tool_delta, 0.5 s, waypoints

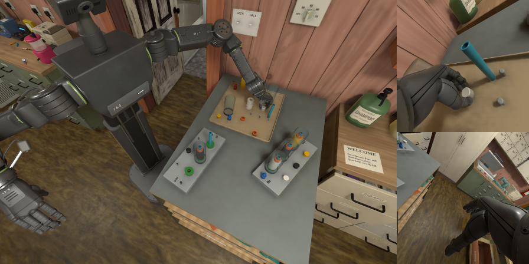R -401 477 111, 0 100 0, 75 0 -67, 81, tips 13 -10 103, 18 89 104, 3 90 105, -11 90 102, -24 88 86. L 347 767 711, 0 100 0, -95 0 -31, 20, tips 12 -21 105, 20 -53 106, 5 -54 106, -8 -34 55, -18 -33 50. Base. Camera 1651, -3 81 58, 100 4 0

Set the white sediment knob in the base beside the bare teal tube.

R500500500500500500500t500500500 L500500500500500500482t502484496i498508498m500508497r500500497l501500498 B500500500
